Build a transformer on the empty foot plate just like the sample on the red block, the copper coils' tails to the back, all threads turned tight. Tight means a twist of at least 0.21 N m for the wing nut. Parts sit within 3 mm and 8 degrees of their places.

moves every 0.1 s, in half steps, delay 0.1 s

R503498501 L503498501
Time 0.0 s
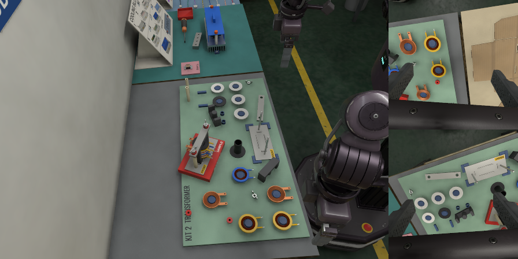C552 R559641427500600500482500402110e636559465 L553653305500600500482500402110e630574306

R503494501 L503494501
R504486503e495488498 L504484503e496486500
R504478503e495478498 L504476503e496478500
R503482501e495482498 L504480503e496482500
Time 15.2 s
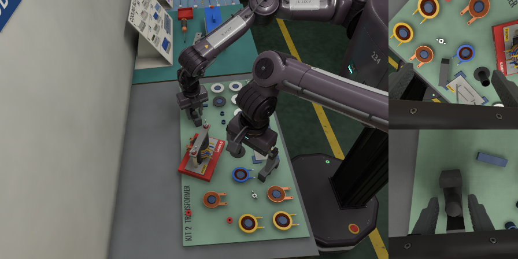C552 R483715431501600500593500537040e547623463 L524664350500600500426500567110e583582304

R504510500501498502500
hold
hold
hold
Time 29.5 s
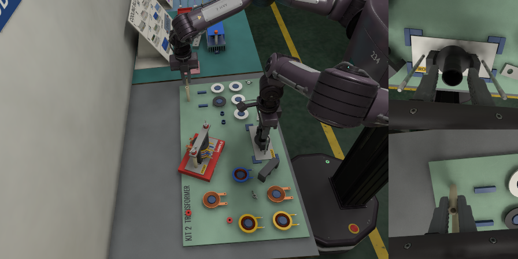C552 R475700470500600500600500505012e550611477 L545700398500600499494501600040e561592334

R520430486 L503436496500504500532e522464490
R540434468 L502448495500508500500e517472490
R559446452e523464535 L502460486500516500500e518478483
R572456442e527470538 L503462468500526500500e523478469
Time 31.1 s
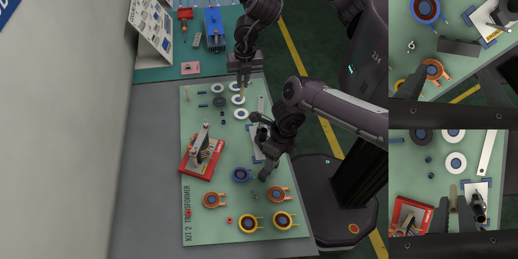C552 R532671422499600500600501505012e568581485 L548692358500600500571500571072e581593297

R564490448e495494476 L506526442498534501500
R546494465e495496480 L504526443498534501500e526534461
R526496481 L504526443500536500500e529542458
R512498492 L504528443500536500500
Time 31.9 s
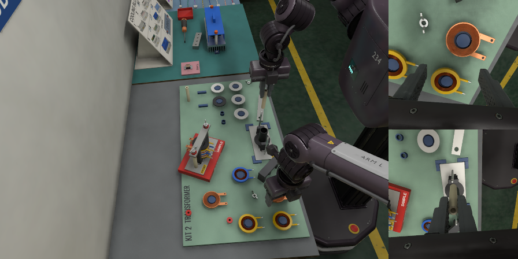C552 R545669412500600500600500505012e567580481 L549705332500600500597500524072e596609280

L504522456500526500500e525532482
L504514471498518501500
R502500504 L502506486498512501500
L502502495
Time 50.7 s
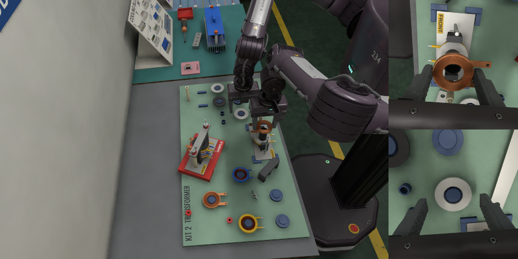C552 R530710432500600500600500505073e557605491 L545695398500600500400500495057e559598331

hold
R502502499 L502500499
R503512501 L504510498
R503522501 L504522498
R501524502 L504532498
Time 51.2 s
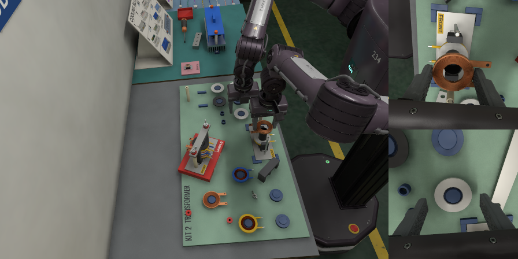C552 R530712432500600500600500505073e557606491 L546697398500600499400500495057e558600331

R502518499 L502538499
R502508499 L502542499e491522509
R502502499 L504542498e492520506
L504532498e494518505
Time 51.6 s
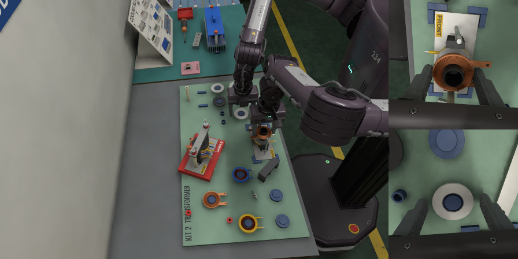C552 R530716433500600500600500505073e556608490 L546706398500600499400500496057e556604333

L502520499e495512504
L502508499
hold
hold
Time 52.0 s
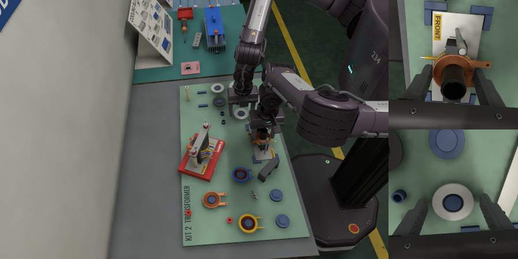C552 R530716433500600500600500505073e556608490 L546710398500600500400500496057e555606333

R502498499500500500475 L502498499500500500513
hold
hold
hold
hold
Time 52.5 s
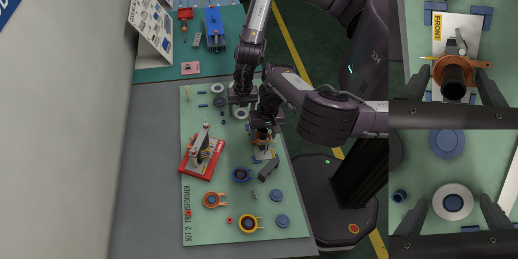C552 R530716433500600500600500505068e556608490 L546710398500600500400500496070e555606333

hold
hold
hold
L502490499
L502474499
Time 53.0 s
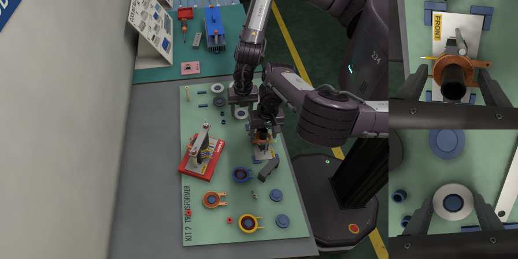C552 R530716433500600500600500505056e556608490 L546710398500600499400500496070e555605333

R502488499 L502452499501500502503
R504474498 L502428499
R504450494 L497418488
R506426489 L485424474e524458471
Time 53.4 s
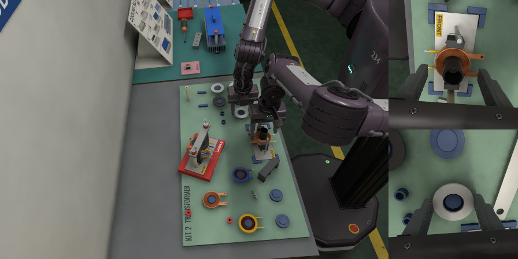C552 R530712432500600500600500505056e558605491 L545697398499600500400499496070e559598329

R511414477 L471444452e526468461
R518412463 L457468432e523486450
R525422444 L446492419e518500449
R530436428 L443512416e514508456
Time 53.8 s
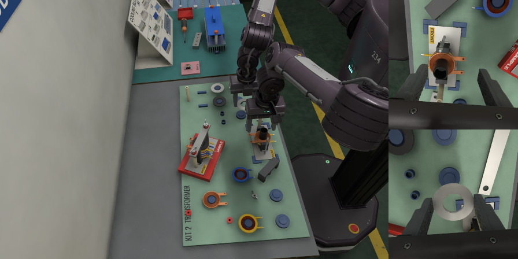C552 R533693426500600500600500505056e560596489 L538687386500600500400500496070e564594319

R539456418 L447530421
R543478413e483484431 L453546427500500500500
R540504417 L460560439
R535530424 L470570455
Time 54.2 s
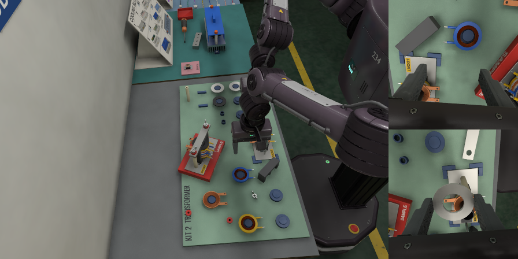C552 R541686408500600500600500505056e556593474 L526696369500600500400500496073e565599312

R525544446 L482566471
R514542473 L492552488
R506528493 L499530498
hold
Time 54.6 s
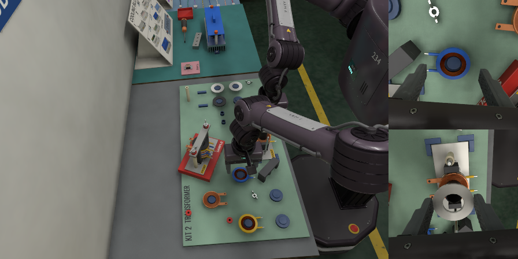C552 R545695398501600500600499505056e553598466 L522709363501600500400501496073e563606311

R504500503 L503500501
L503498501
hold
hold
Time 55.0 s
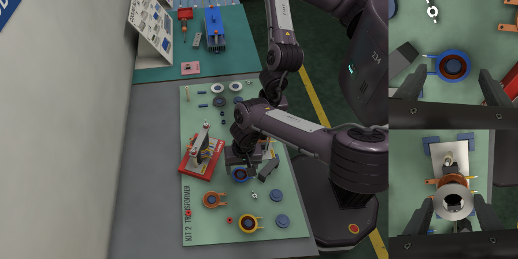C552 R545695398500600500600500505056e553598466 L522709363500600500400500496073e563606311

hold
R502500504 L502498504
hold
R502498504 L502498504
hold
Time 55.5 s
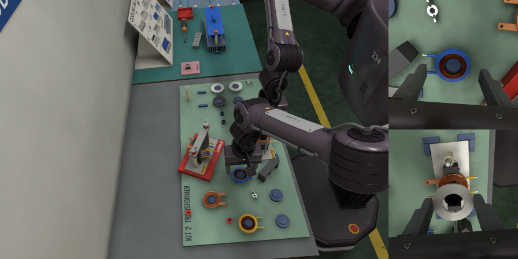C552 R545695398500600500600500505056e553598467 L522709364500600500400500496073e563606311

hold
R501510502 L503514501e494506507
R500522500 L504528500e492510511
R500530500 L503528501500498500500
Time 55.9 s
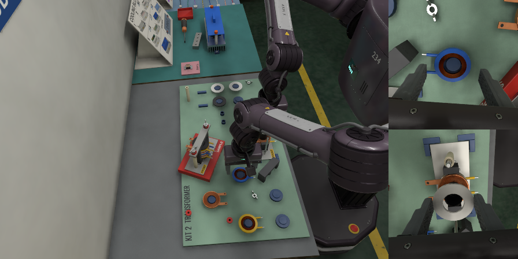C552 R545697398500600500600500505056e552599466 L523712364500600500400500496073e562607312

R503534501 L501520502
R503538501501500502500 L503510501
R503536501e492516488 L503502501
R503526501e495512494
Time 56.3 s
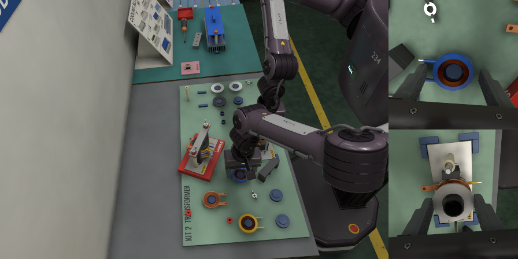C552 R545705398500600500600500505056e550603464 L522716364500600500400500495073e562608312

R503518501e496510497
R501508502
hold
hold
